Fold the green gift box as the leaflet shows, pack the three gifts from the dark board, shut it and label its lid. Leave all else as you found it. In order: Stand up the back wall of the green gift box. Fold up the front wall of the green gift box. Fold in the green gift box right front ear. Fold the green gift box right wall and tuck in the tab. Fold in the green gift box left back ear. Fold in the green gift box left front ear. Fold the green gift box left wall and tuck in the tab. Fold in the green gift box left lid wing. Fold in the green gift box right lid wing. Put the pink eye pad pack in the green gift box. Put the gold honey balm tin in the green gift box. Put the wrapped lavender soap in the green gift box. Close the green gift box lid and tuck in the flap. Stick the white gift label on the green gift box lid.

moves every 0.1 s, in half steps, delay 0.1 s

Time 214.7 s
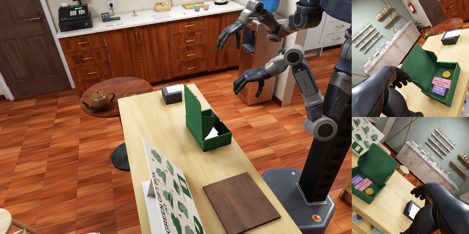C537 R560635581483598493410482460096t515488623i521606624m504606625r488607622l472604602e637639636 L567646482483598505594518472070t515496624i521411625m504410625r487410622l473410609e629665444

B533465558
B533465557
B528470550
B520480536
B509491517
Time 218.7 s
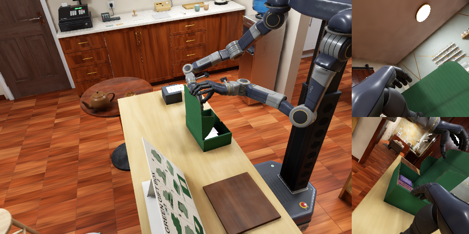C537 R520714557506593463516462409096t515488623i521607624m505609624r488607622l472604602e581653614 L514661501417547470545588516070t515496624i521411625m504410625r487410622l473410609e625669466

Rm499496502 L502516498
Rm500495503 L498528496498500504500
Ri500497501m500493503 L494526495497500508500
Ri500496501m500492503 L493520493497500510500
Rm500491503 L487514492494500513500
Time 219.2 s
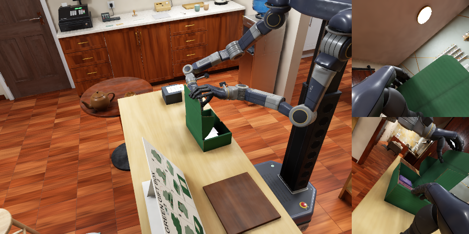C537 R520714558506592461516460410096t515488623i521607623m504611624r488607622l472604602e580654613 L513666501415542469540591514070t515496624i521411625m504410625r487410622l473410609e624668465

Ri500496501m500490503 L483510492494500519500
Rm500490503 L489510493494500521500
Ri500497501m500489503 L496508496491500523500
Ri500495502m500489503 L500510498491500525500l499500500
Ri500494502m500488503 L500510496491500527500
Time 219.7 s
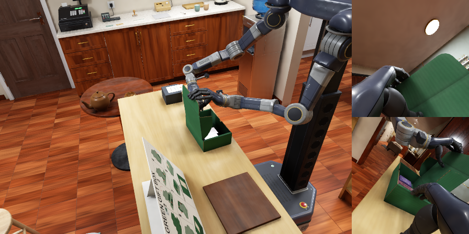C537 R521714558506592460516460410096t515488623i521603625m504610625r488607622l472604602e580654613 L510667500408521466520598507070t515495624i521409625m504410625r487410622l473408608e618666466

Rm500487503 L500514496489500529500i500502500
Ri500495501 L500516496489498529500t500501500
Ri500495501m500487502 L500518496491498523500i500503500
Ri500494501m500487502 L504516498494500515500t500503500i500504500
Ri500493502m500487502 L512516501r501502500
